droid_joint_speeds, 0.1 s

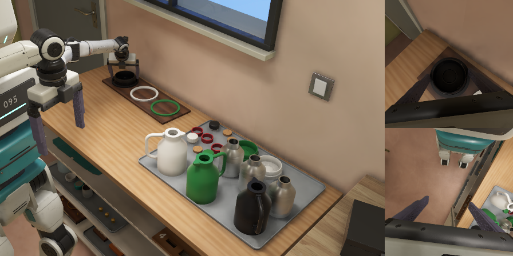R joints 136 17 -99 89 -46 96 -108, 371 -34 435, 0 0 -100, 0 100 0, 128. L joints 117 127 -114 44 -123 58 51, -120 897 51, -25 41 -88, 86 50 0, 121. Torso joints 387. Base. Camera 1063 -668 1107, -36 73 -58, 88 47 5

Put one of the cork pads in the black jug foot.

[-0.01, 0.00, 0.00, 0.01, 0.00, -0.01, 0.00, 0.00, -0.19, 0.09, 0.34, 0.33, -0.10, 0.25, 0.03, 0.06, 0.005, 0.000, 0.000, 0.00]
